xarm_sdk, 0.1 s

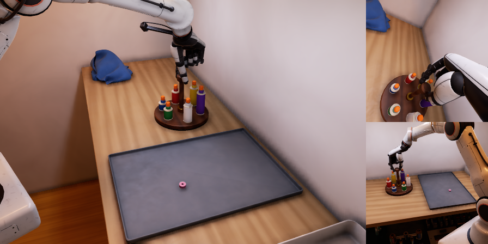R 804 65 173, 0 0 -100, 84 54 -1, 3, tips 2 49 176, 40 84 178, 10 63 99, -14 59 88, -31 58 79. Base. Camera 112 -676 603, 58 62 -53, 73 -68 1
arm.set_servo_cartesian([804.3, 64.9, 173.0, -179.7, 0.0, 122.4])
arm.set_gripper_position(20)
arm.move_thumb(1.8, 48.7, 176.3)
arm.move_index(39.8, 83.8, 177.9)
arm.move_middle(9.5, 62.8, 98.5)
arm.move_ring(-14.2, 59.1, 87.9)
arm.move_little(-30.9, 58.3, 79.0)
base.move(0.0, 0.0, 0.0)

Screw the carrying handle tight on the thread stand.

arm.set_servo_cartesian([804.1, 64.7, 172.6, -179.6, 0.1, 122.4])
arm.set_gripper_position(0)
arm.move_thumb(13.8, 52.7, 174.8)
arm.move_index(32.2, 79.4, 174.9)
arm.move_middle(9.5, 62.7, 97.8)
arm.move_ring(-14.2, 59.1, 88.2)
arm.move_little(-31.2, 58.4, 78.2)
base.move(-0.2, -0.2, 0.0)
